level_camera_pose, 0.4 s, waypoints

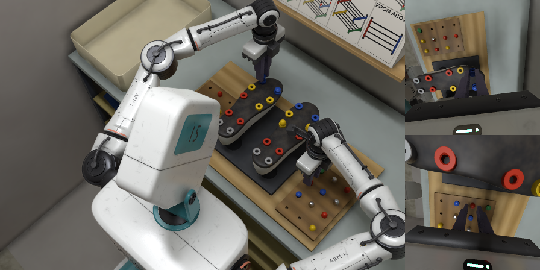R 217 1280 609, 0 100 0, 71 0 70, 26. L 89 1147 898, 0 100 0, 71 0 71, 16. Base. Camera 1344, -7 85 52, 100 8 0
R554820402500600500571500570026 L522787474500600500571500571016 B500500500

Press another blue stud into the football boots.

R554822402500600500571500570026 L522789474501600499571500571000
